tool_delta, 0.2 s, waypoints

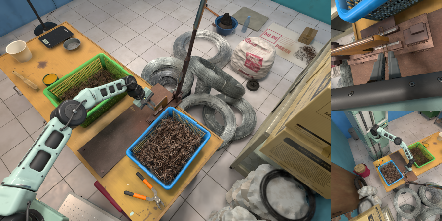R -75 951 585, 57 82 -12, -64 34 -69, 8. Camera 996, -1 86 51, 100 1 0

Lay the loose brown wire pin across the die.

R500501502500500500513
